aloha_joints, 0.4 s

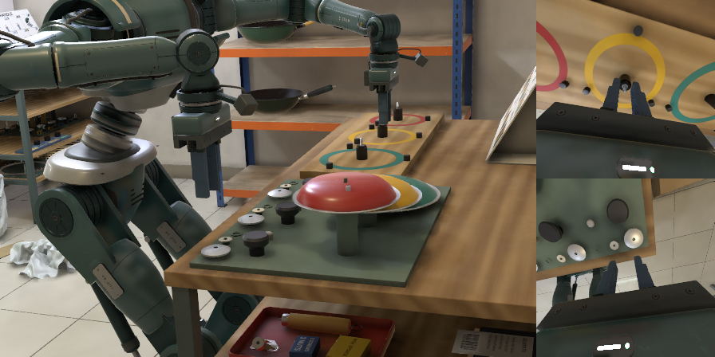R joints 72 87 -71 119 -91 91 -148, 351 -399 114, 1 0 -100, -1 -100 0, 30. L joints 92 63 -101 98 -90 81 -145, 464 343 66, 0 0 -100, 1 -100 0, 20. Torso joints 325. Base. Camera 869 -1471 461, -35 90 -28, 94 35 -6
[1.603, 1.096, -1.756, 1.702, -1.575, 1.413, -2.526, 0.18, 1.253, 1.525, -1.237, 2.077, -1.580, 1.587, -2.585, 0.28, 0.325, 0.000, 0.000, 0.000]

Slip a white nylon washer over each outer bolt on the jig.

[1.615, 1.099, -1.748, 1.706, -1.568, 1.431, -2.525, 0.18, 1.254, 1.525, -1.235, 2.077, -1.578, 1.590, -2.585, 0.28, 0.325, 0.000, 0.000, 0.000]
